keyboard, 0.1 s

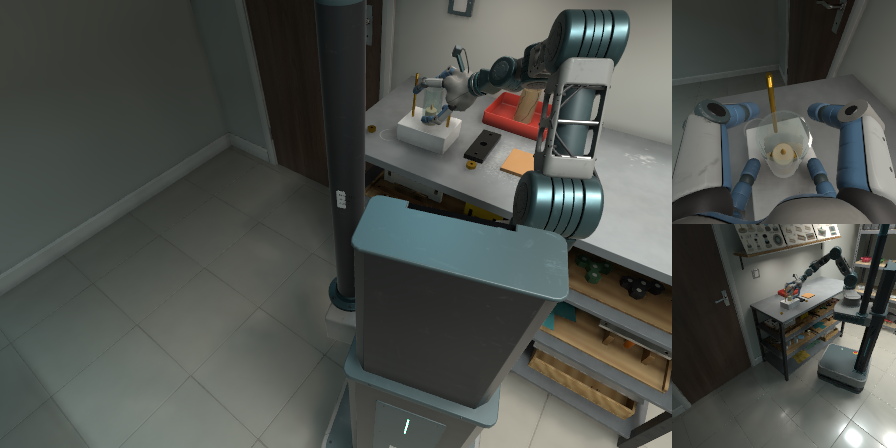R 255 568 1033, -51 56 66, 80 58 12, 99, tips 0 -56 158, 54 0 157, 0 62 158, -63 0 158. Base. Camera 1564, -4 73 69, 100 5 0

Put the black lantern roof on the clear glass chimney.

> z5 middle 0 -2 0 ring 2 0 0
